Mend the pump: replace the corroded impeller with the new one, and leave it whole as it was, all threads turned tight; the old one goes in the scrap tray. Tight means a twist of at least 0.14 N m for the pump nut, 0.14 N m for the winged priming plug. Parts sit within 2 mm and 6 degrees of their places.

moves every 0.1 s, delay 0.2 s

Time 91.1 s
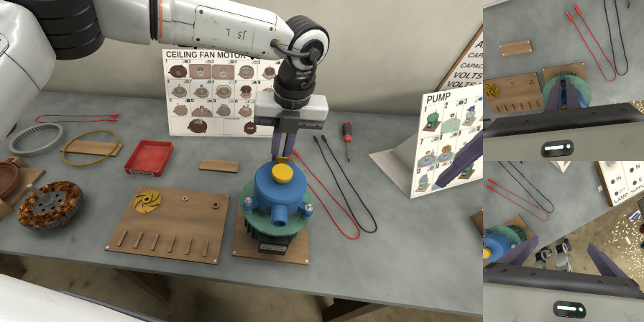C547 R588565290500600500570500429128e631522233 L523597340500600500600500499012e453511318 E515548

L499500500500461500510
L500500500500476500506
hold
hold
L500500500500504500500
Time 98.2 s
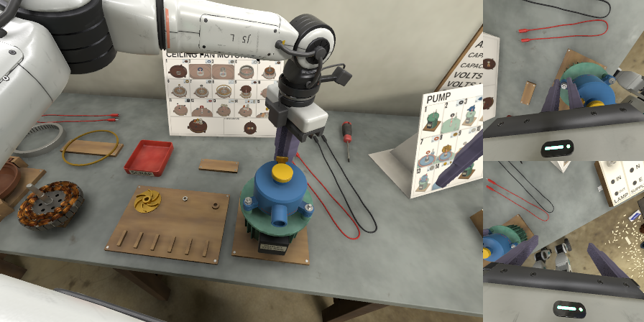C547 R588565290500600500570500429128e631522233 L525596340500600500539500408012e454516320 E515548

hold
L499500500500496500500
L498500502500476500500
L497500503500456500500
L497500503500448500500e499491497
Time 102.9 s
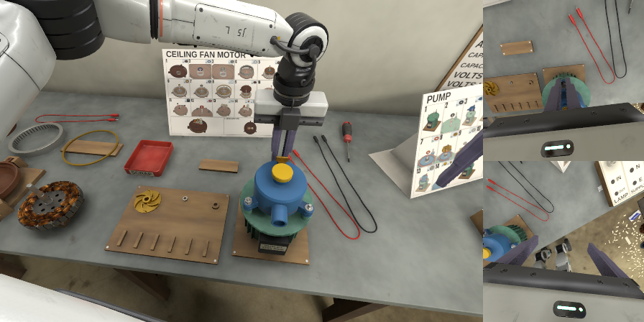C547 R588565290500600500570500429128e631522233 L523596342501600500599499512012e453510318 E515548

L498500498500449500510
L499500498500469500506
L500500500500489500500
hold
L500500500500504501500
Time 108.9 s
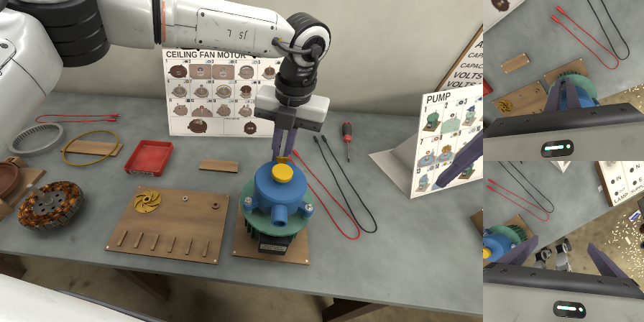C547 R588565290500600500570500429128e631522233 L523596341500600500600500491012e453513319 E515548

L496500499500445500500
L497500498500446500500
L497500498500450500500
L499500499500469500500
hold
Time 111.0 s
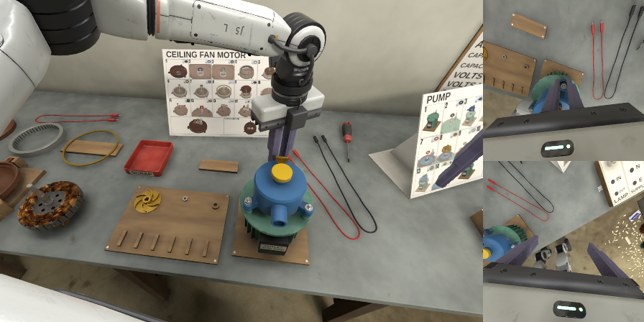C547 R588565290500600500570500429128e631522233 L523596342500600500600500505018e453511318 E515548

L503501499500554501500e502506501
L504500498500554500500
L504500497500554500500
L502500497500550500482
L501500498500531500500
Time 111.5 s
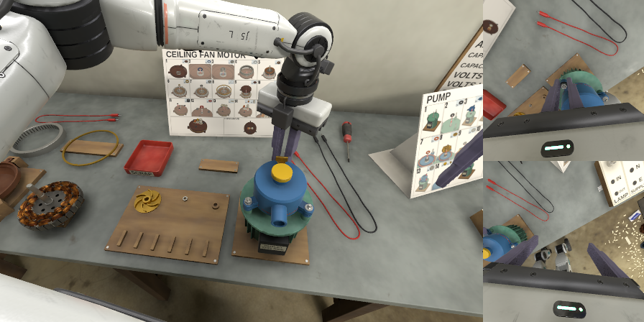C547 R588565290500600500570500429128e631522233 L525596341500600500563500422018e454516320 E515548

L500500499500511500500
hold
L500500501500496500500
L499500502500476500500
L498500503500456500500
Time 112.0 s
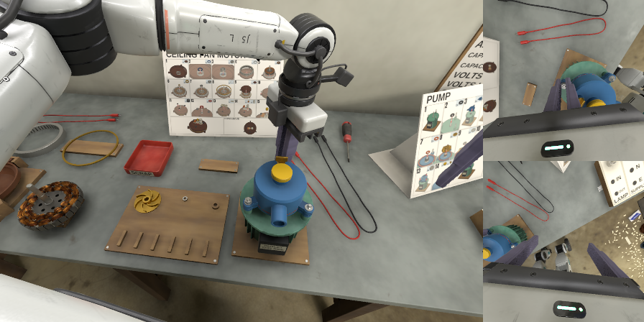C547 R588565290500600500570500429128e631522233 L525596340500600500541500409012e454517320 E515548

L497500503500447500500e500490497
L496500502500446500500
L496500501500446500500
L496500501500446500500
L496500500500446500500
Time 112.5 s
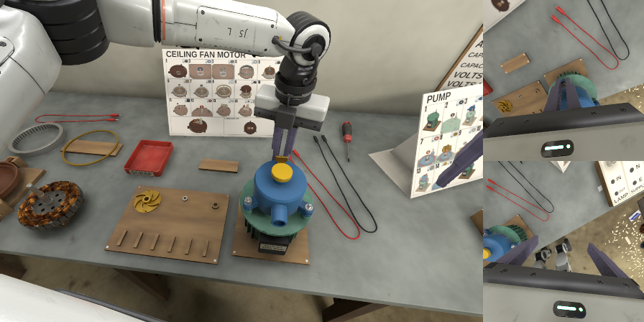C547 R588565290500600500570500429128e631522233 L523596341500600500598500481012e453512319 E515548

L496500499500446500500
L497500498500446500500
L498500498500449500510
L499500498500468500506
hold
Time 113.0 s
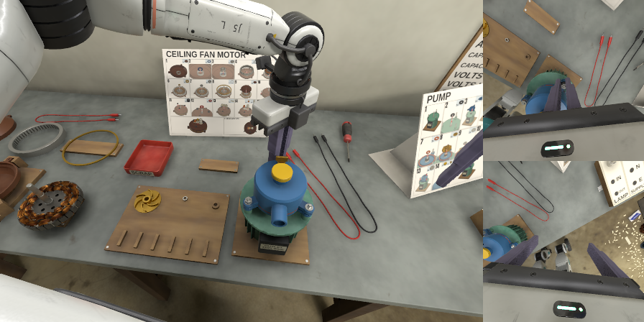C547 R588565290500600500570500429128e631522233 L521596341501600500563499577012e453507317 E515548

hold
hold
hold
L500500501500504500500
L501500502500523500500
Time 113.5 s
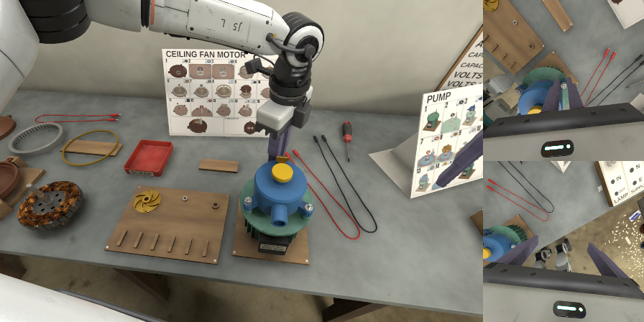C547 R588565290500600500570500429128e631522233 L521596341500600500560499580018e453507317 E515548

L502500502500544501500e502506502
L503500502500553501500
L505500501500554500500
L504501501500554500500
L504500500500554500500
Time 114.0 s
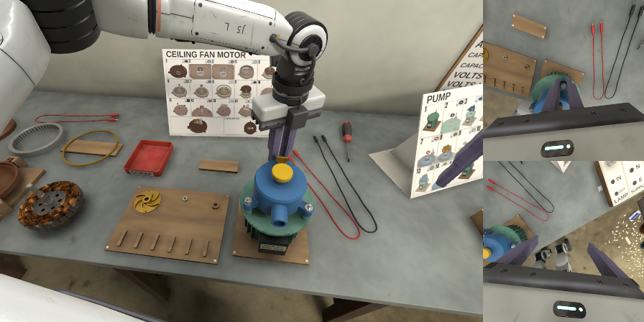C547 R588565290500600500570500429128e631522233 L523596341500600500600500505018e453511318 E515548

L504500499500554500500
L503500498500554500500
L503500497500555500500
L503500497500551500482e500502500
L501500498500531500500
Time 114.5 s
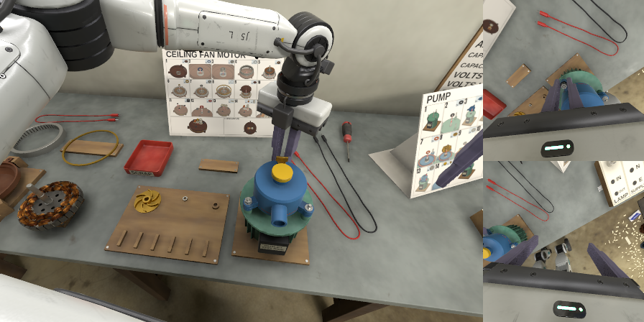C547 R588565290500600500570500429128e631522233 L525596340500600500555500416018e454516320 E515548

hold
L500500500500501500500
L500500501500496500500
L499500502500477500500
L498500503500456499500
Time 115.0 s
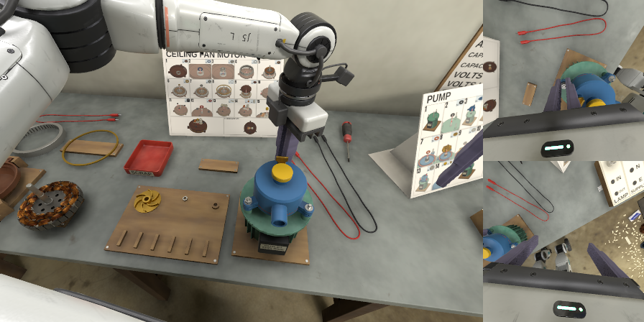C547 R588565290500600500570500429128e631522233 L525596340500600500541500409012e454516320 E515548

L497500503500447499500
L496500502500446500500
L496500501500446500500
L496500501500446500500
L496500500500446500500
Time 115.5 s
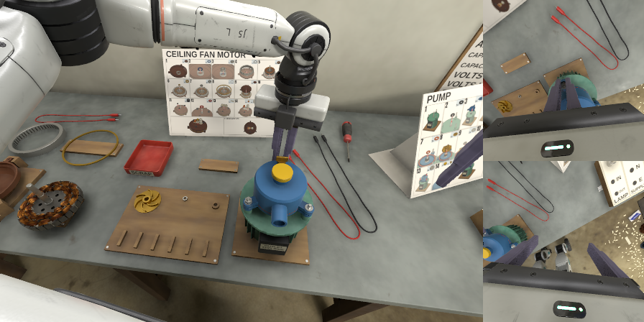C547 R588565290500600500570500429128e631522233 L523596341501600500598499481012e453513319 E515548

L496500499500446500500e502488496
L497500498499445500500
L498500497499449500510
L499500498500469500506
hold
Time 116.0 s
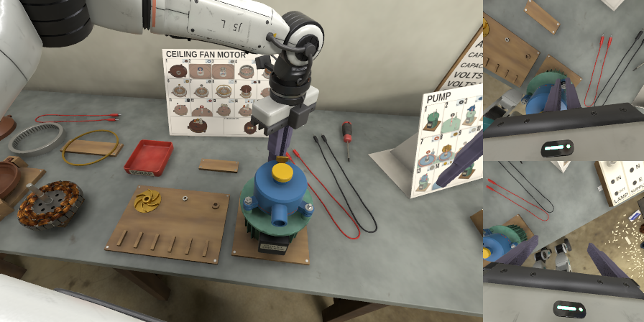C547 R588565290500600500570500429128e631522233 L521595341501600500567499574012e453507317 E515548

hold
L501500500500500500500
hold
L500500500500504500500
L501500502500523500500
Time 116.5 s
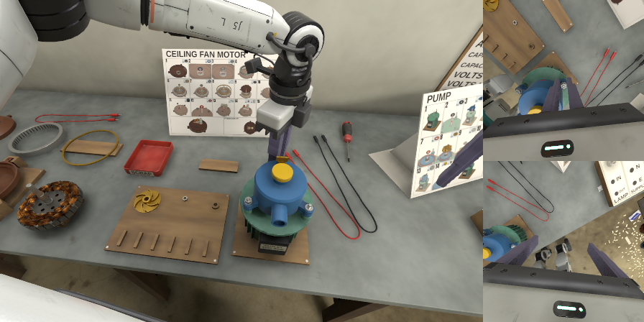C547 R588565290500600500570500429128e631522233 L521595341500600501561499579018e453506317 E515548

L502500503500544500500
L503500502500553501500
L504500501500554501500
L504500501500554500500
L504500500500554500500
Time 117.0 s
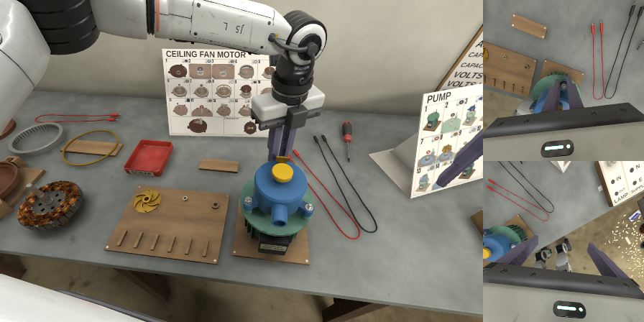C547 R588565290500600500570500429128e631522233 L523595341500600500599500515018e453511318 E515548

L504501499500554500500e501505501
L504500498500555500500
L503500497500555500500
L502501497500550500482
L501500499500531499500
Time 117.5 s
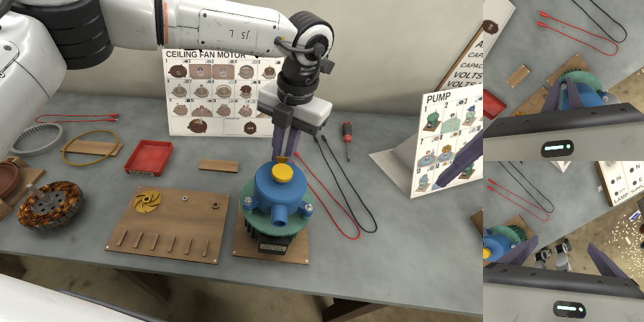C547 R588565290500600500570500429128e631522233 L525596341500600500562500422018e454515320 E515548

hold
L501500500500501500500
L500500501500496500500
L499500502500477500500
L498500503500456500500
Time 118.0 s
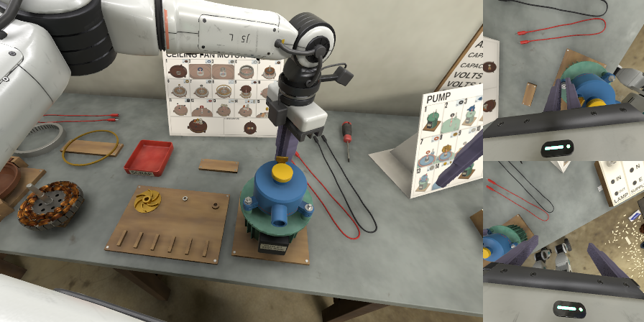C547 R588565290500600500570500429128e631522233 L525596340500600500545500411012e453517320 E515548

L497500503500447500500
L497500503500446500500e500489497
L496500502500446500500
L496500501500446500500
L496500500500445500500
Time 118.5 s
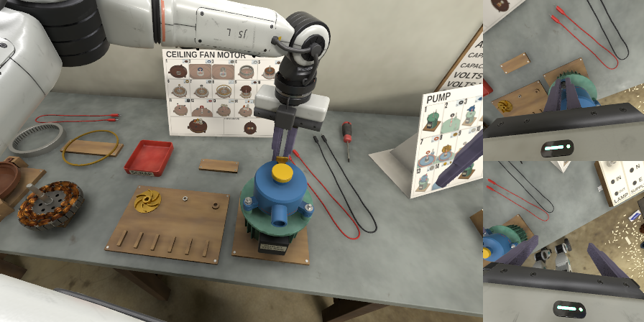C547 R588565290500600500570500429128e631522233 L523596342501600500600499491012e453513319 E515548

L496500499500445501500
L497500498500446501500
L498500498500450500500
L499500499500469500500
L500500500500489500500
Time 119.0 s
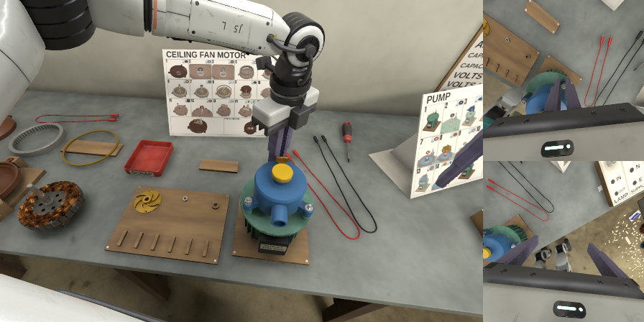C547 R588565290500600500570500429128e631522233 L521596341500600500568500574012e453508317 E515548

hold
hold
L501500500500501500510
L501500500500501500506
hold
L501500500500500500500
